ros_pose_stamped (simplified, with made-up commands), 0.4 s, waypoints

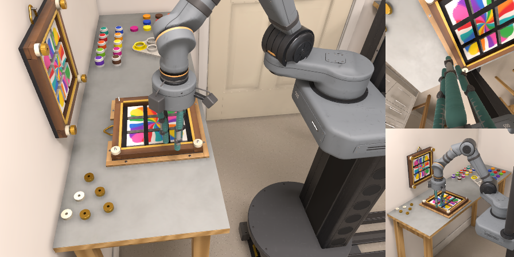R 520 67 89, 4 0 -100, 27 -96 1, 30. Camera 544 667 700, -9 -72 -69, -99 12 0
pose: {position: {x: 0.5195, y: 0.0672, z: 0.0889}, orientation: {x: 0.991, y: 0.136, z: 0.019, w: 0.004}}
gripper: {position: 0.0299}

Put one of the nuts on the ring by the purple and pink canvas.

pose: {position: {x: 0.6225, y: 0.1117, z: 0.0891}, orientation: {x: 0.944, y: 0.330, z: 0.018, w: 0.007}}
